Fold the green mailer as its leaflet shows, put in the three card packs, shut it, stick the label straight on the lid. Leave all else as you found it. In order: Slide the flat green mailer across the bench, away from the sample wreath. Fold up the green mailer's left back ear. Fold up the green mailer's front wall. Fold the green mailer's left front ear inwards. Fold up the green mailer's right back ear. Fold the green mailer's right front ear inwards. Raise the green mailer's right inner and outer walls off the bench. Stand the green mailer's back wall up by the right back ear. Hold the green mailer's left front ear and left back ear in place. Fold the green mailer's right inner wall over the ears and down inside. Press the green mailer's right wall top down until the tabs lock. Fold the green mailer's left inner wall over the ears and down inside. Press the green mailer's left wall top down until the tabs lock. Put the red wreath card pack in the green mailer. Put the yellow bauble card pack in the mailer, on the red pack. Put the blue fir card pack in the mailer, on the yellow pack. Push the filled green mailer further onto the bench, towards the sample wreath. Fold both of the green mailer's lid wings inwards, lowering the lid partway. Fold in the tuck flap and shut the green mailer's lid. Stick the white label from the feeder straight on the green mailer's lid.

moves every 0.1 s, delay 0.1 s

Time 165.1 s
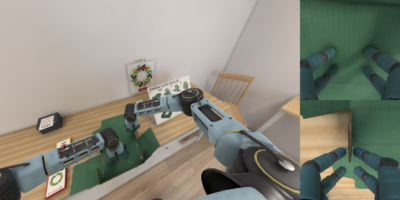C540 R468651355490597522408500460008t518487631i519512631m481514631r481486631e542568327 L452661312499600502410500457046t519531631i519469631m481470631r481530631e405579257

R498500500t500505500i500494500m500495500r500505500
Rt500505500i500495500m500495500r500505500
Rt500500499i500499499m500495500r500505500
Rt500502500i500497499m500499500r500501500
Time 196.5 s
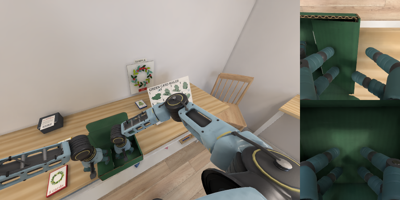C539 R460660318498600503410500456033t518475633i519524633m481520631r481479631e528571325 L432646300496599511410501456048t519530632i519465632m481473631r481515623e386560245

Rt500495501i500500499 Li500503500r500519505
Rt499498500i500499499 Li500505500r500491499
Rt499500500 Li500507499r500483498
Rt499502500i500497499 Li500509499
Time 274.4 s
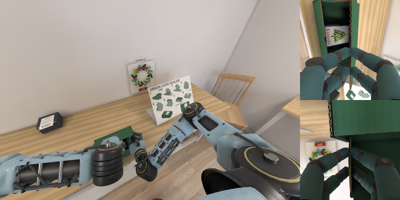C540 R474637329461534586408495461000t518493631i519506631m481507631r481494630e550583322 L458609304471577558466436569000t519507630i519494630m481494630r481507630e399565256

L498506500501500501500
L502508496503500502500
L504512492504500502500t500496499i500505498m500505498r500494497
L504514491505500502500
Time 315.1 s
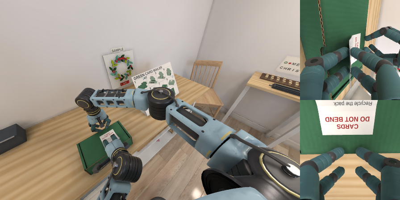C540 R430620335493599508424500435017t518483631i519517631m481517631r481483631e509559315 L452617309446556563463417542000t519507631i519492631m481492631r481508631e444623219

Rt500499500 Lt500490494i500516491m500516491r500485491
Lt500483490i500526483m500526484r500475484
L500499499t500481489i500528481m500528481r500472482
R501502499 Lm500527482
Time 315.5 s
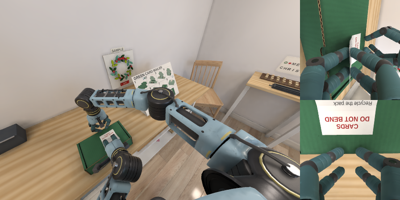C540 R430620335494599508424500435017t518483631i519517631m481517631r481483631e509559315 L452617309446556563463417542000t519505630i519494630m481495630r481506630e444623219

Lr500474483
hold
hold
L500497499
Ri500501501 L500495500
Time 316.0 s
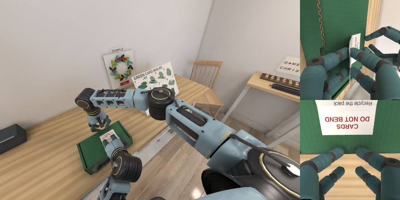C540 R431620335493599508424500435017t518483631i519517631m481517631r481483631e509559315 L452617309446556563463417542000t519505630i519495630m481495630r481505630e444623219

L499494500
L499493500
Rt501500500 L499493500
L499492500
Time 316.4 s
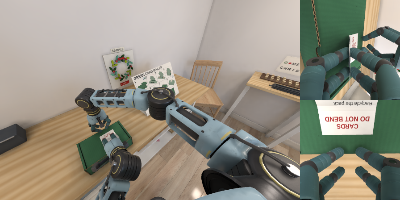C540 R431620335493599508424500435017t519483631i519517631m481517631r481483631e509559315 L451615310446556563463417543000t519505630i519495630m481495630r481505630e444622220

R500499499500500500500 L501501498
hold
hold
R501500499t499500500 L501500499
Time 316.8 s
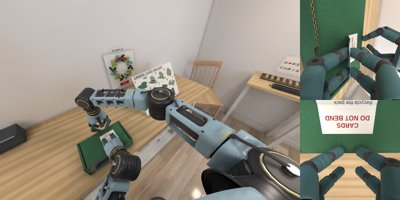C540 R431620335494600507424500435017t519483631i519517631m481517631r481483631e509559315 L451615310446556563463417542000t519505630i519495630m481495630r481505630e444622220

hold
hold
R505500496 L501498500499500499500
R508500494 L501498500498500498500
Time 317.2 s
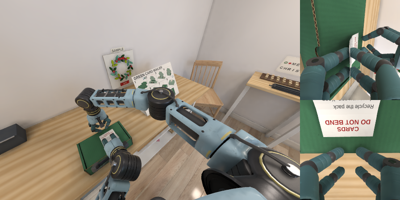C540 R431620335493599508424500435018t518483631i519517631m481517631r481483631e509559315 L452615310446556563463417542000t519505630i519495630m481495630r481505630e444622220

R508501494 L500497500497500498500
R505503497 L500498500497500498500
R502505498 L500498500497500498500
R501506499 L499498500497500497500
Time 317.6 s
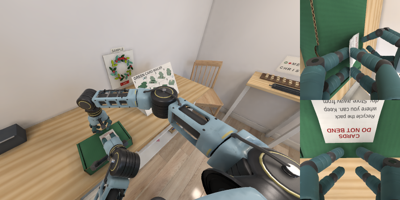C540 R433620334493599508424500435018t518483631i519517631m481517631r481483631e512559317 L451615310447560561461420545000t519505630i519495630m481495630r481505630e445622221

R501507499i500501500 L499498500497500497500
R501509499 L499498501497500497500
hold
hold
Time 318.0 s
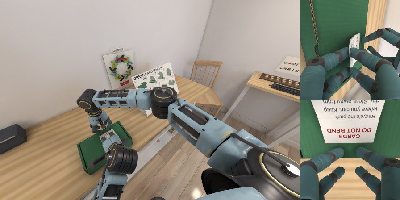C540 R432620334493600507424500435018t518483630i519517630m481517631r481483631e511559317 L451614310450564558458423548000t519505630i519495630m481495630r481505630e446622223

Rt500501500i500497500m500496499r500504499
Rt500505499i500491498m500490497r500510497
Rt500509497i500485495m500484494r500515494
Ri500485495r500513495
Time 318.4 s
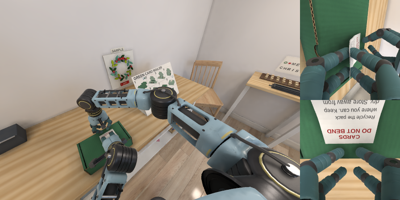C540 R433621334494600507424500435014t518484630i519515630m481511630r481489629e511559317 L451614311450564558458423549000t519505630i519495630m481495630r481505630e447622224

Rt501506499i500493498m500495498r500505498 L500499499
Rt501494503i500511504m500511503r500490503 L500498498
Rt501492505r500490504 L500498497
Rt501491505m500509503r500491503 L500498498
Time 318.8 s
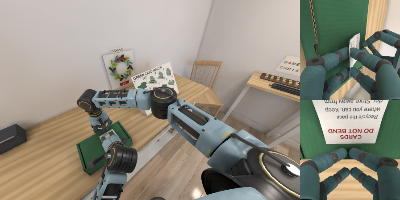C540 R433621334494600508424501435004t518488628i519508628m481510629r481490629e511560317 L451614310450564558458423549000t519505630i519495630m481495630r481505630e447622224

Rt501492504i500509503
Rt501492504i500507503
R500500500500500500500i500507502
Rt501492503i500507502
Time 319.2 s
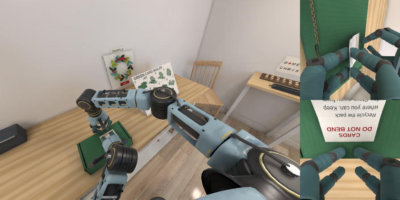C540 R432620334494600508424501435013t519485631i519515630m481516631r481483631e511559317 L451614310450564558458423549000t519505630i519495630m481495630r481505630e447622224

Rt500492503i500506502
Rt500493502
hold
Rt500494501i500501500
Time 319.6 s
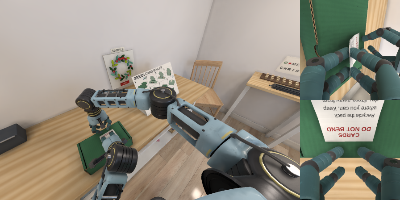C540 R432620334495600507424501435022t519482633i519520632m481516631r481483631e511559317 L452614310450564558458423549000t519505630i519495630m481495630r481505630e447622224

R501498500 L500497498504500503500
R501493500t499496500i500499500 L499493497509500508500
R501489500i500498499 L498492499513500511500
R501488498501500501500t500503498i500497499 L496493502515500513500
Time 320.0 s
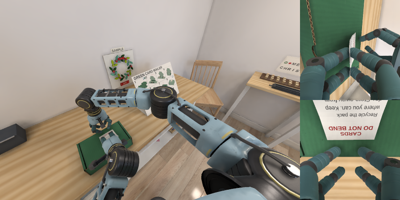C540 R433619334495600507424501435026t519477633i519520632m481516631r481483631e511559316 L451612309447557562462418543000t519505630i519495630m481495630r481505630e446622222

R501489497t500505498 L494497506515501513500
R501491497500501502500 L492501509514501513500
R501494498t500503500 L493505508511500510500
L495508505507500506500
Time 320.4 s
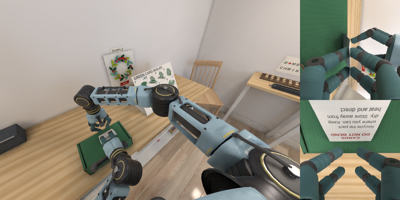C540 R433615333493599508424500436019t519482631i519518631m481516631r481483631e512557317 L449611312439537571476407528000t519505630i519495630m481495630r481505630e439622220

L499510501502500501500
R501499499 L501510499498500498500
L502509498496500496500
L502507498494500495500
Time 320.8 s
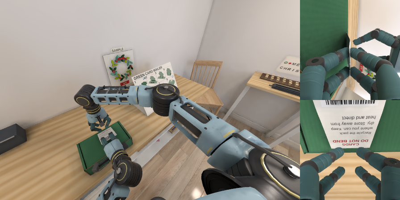C540 R433615333493599508423499436018t519483631i519518631m481516631r481483631e513557318 L448614313439534571478406526000t519505630i519495630m481495630r481505630e436622218

R501503499 L502505498493500494500
R501508499 L501503498492500493500
R501508499 L501501498494500495500t500483490m500527481
L501500499496500497500
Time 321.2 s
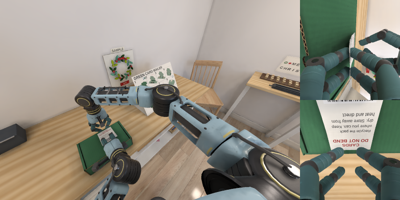C540 R433616333493599508423499436018t519483631i519518631m481516631r481483631e513557318 L448616312442544568471410534000t519505630i519495630m481495630r481505630e438623219

hold
R500500499
hold
hold
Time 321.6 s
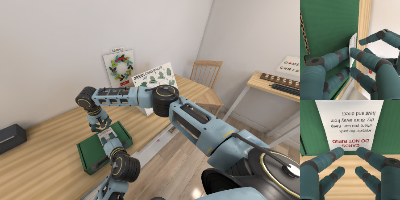C540 R433617333493599508423499436018t519483631i519518631m481516631r481483631e513558318 L448617312442547567469412536000t519505630i519495630m481495630r481505630e439623219

R502504498 L501499498
R503507497 L501499497500500499500
R503509497 L502499497499501499500
R502507498
